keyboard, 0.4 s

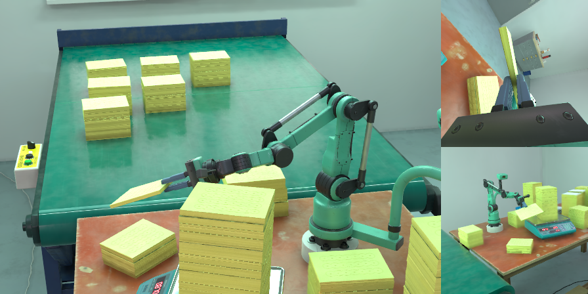R -131 720 1470, -94 33 9, -30 -92 26, 8. Camera 982, -1 39 92, 100 1 0

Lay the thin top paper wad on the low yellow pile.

> a27 f65 w42 i4 e18 l10 x7
